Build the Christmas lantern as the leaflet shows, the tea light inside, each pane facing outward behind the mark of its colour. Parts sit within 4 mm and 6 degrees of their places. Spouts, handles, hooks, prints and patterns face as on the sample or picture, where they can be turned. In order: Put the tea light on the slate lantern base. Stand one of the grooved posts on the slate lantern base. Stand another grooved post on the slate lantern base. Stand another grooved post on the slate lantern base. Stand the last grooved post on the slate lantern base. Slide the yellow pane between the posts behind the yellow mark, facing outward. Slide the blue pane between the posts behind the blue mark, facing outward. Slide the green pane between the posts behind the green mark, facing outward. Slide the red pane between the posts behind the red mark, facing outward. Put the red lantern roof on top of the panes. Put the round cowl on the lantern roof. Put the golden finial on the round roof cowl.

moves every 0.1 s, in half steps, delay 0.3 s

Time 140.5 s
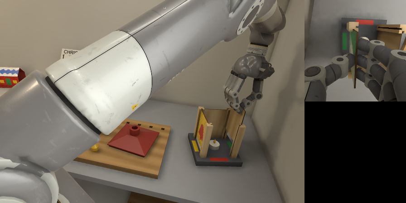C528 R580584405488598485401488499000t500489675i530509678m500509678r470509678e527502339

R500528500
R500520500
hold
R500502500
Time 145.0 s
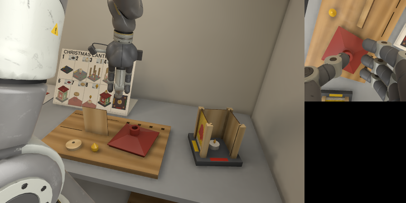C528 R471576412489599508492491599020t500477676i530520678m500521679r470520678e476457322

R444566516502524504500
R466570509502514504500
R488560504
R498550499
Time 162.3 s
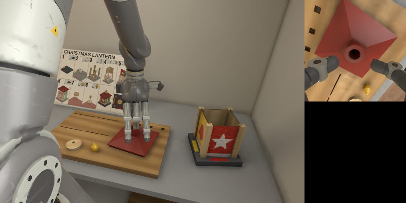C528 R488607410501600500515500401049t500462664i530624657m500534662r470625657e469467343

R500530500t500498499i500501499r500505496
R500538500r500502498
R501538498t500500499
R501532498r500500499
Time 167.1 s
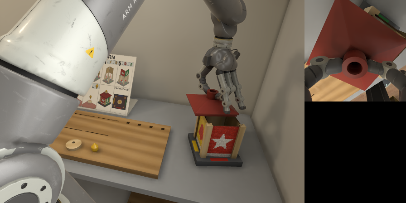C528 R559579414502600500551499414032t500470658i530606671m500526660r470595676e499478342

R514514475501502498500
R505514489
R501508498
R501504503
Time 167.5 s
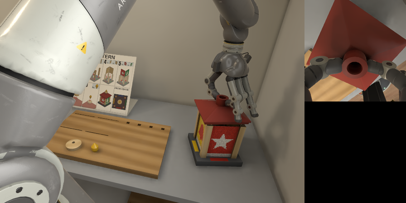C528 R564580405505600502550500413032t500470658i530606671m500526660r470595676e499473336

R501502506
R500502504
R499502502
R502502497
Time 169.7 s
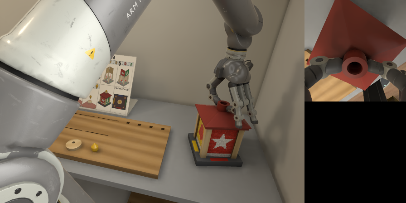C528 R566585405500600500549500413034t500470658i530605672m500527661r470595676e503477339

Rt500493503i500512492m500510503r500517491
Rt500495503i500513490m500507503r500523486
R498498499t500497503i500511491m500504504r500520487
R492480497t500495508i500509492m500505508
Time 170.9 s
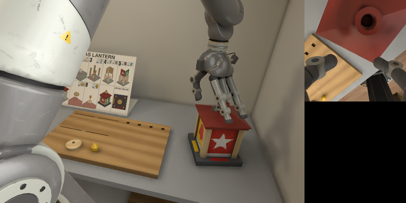C528 R546579400501600501546500411062t500457668i530623659m500542671r470624658e492467332

R399522483499504502500
R400522485499506502500
R399522487500506500500
R399524490502504501500
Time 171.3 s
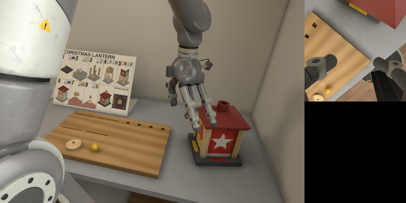C528 R524584395500600501544501410062t500456668i530625657m500542671r470625656e481460326

R398522491501504503500
R398522496499504502500
R398522499500504500500
R397522500502504501500
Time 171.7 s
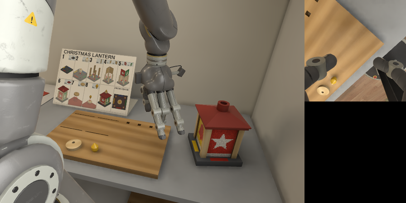C528 R502589392500600502540501408062t500456669i530625657m500542671r470625657e473456322

R398522503502506501500
R400522504
R399524509499504502500e479506517
R400524511501504503500
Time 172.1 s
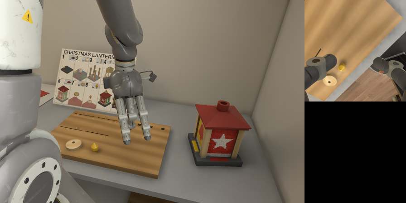C528 R479594392500600502536502407062t500456669i530625657m500542671r470625657e466455322

R401526512501504503500
R401532512502504501500
R405540510500504500500
R415554510502504501500e453528546
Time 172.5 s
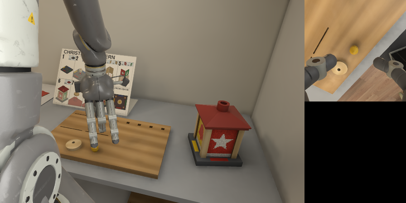C528 R457599394500600502533502406062t500456669i530625657m500542671r470625657e460457326

R430568509502504501500e439536551
R453574506e438540548
R476570504e450538541
R494556501e464532534
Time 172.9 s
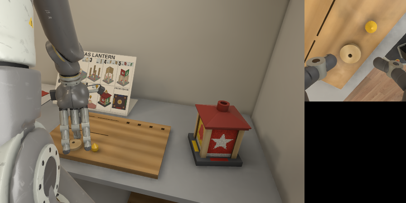C528 R437610397500600502529502404062t500456669i530625657m500542671r470625657e451462334

R500544500e475524527
R500526500e487516516
Re497506505
R503500499
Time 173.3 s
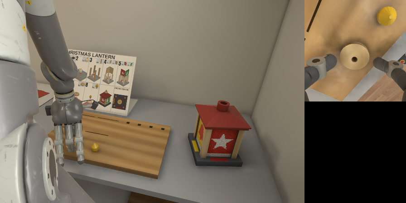C528 R432624398500600502529502404062t500456669i530625657m500542671r470625657e439470344

hold
Rt500502498m500497496
R500504500t500505492m500495492
R500510500t500505492e492506505
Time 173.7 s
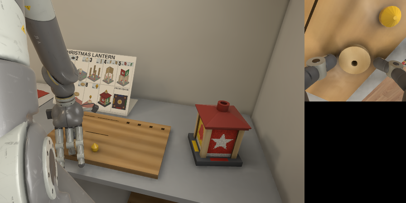C528 R432626398500600502529502404062t500456669i530625657m500541670r470625657e438472346

R500512500m500496493e488508504
R500512500t500502496m500495496e490508505
R500510500t500500502m500498500e490508505
R501512498t500500506i500496503m500495500r500496503e488508507
R501512498t500503506i500493506m500492499r500493506e493508507
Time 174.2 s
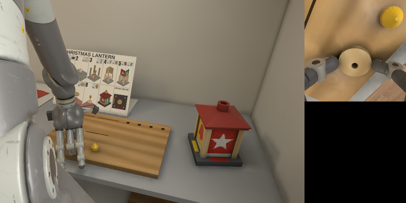C528 R432628398500600502529502404052t500461662i530625657m500536662r470625657e436473347

Rt500505505i500493506m500490499r500493506e496508507
Rt500505503i500492506m500487495r500492506
Rt500507498i500492506r500492506
Ri500492506r500492506
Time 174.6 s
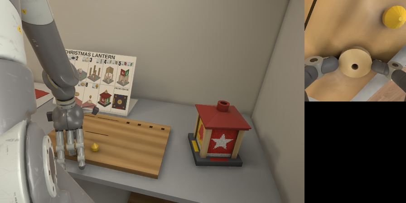C528 R432629398499600504529504404051t500461662i530622659m500535661r470622659e435473347

R502502497i500492505r500492505
R502484497t500506499i500492505m500489496r500492505e483494486
R501466498i500492505r500492505e483486475
R500454500i500492505r500492505
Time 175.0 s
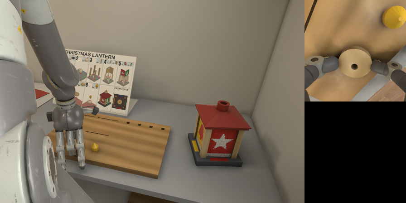C528 R432629398499600505529505404049t500462662i530613666m500534660r470613666e435473347

R509436501i500492504r500492505
R518418502
R535412501i500496502r500497501
R554416501i500496502
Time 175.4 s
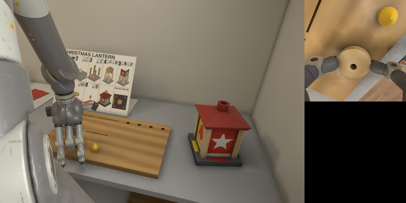C528 R432624398499600503529503404049t500461662i530605672m500533660r470605671e433470342

R573428505
R585440505500502500500m500491497r500497501
R594452506
R598462506
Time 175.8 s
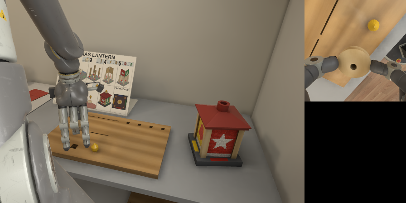C528 R439604398499600503529503404049t500461662i530597675m500533660r470597675e439461330

R598472506
R601476506
R601478506
R603478507
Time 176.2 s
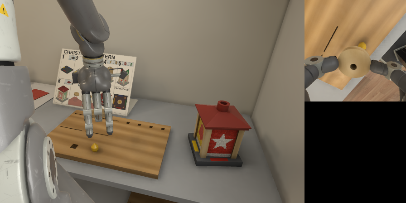C528 R459593399499600503529503404049t500461662i530595676m500533660r470595676e448457325

R604478505
R602478504
R601478506
R601476506
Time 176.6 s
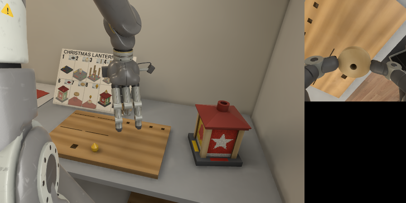C528 R482587400499600503528503404049t500461662i530595676m500533660r470595676e455457326

R601478506502500501500
R602478504
R604476505
R601478506501502498500
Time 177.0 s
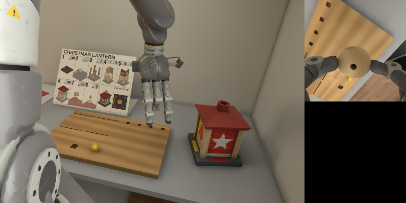C528 R504582402499600503528503404049t500461662i530595676m500533660r470595676e462459329

R601478506
R603478507
R603478507
R601480506
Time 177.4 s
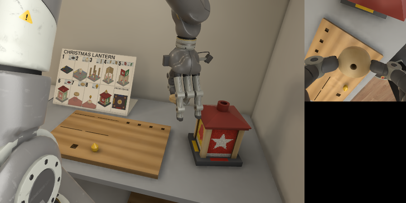C528 R527577403498600504528504404049t500461662i530595676m500533660r470595676e470462334

R599484505
R595490504503500499500
R569502504
R537516502
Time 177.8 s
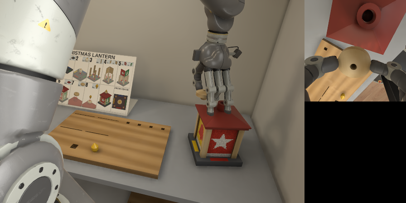C528 R550572404499600504528504404049t500461662i530595676m500533660r470595676e481469341

R513516501
hold
hold
hold
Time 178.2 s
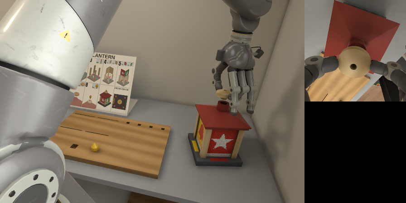C528 R565573405498600504528505404049t500461662i530595676m500533660r470595676e491475345

R499506497504500500500
R502514494509500501500
R502514494509500501500
R499510497
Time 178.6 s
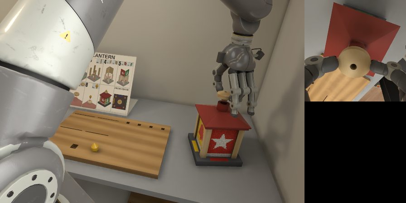C528 R566574405499600505528505404049t500461662i530595676m500533660r470595676e491476345

R498510499
R500512500
R500514500
R498514499
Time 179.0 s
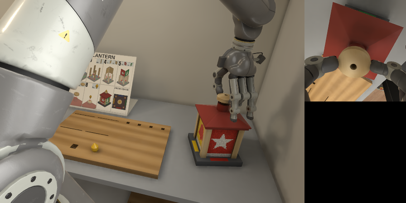C528 R566576404498599510528510404049t500461662i530595677m500533660r470595676e492474343

R498510499
hold
hold
R500500500t500504499m500496499
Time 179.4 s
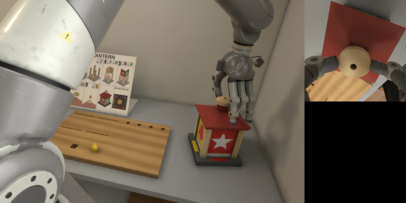C528 R566580404498600510528510404049t500461662i530595677m500533660r470595676e492475344

Rt500500501m500499500
Rt500498502m500501500
Rt500497504m500502503
Rt500495506m500504505
Rt500492510i500509496m500510514r500509496
Rt500495508i500517491m500505511r500519490
Rt500498504i500521487m500506509r500523486
Rt500502500i500523484m500499499r500522484
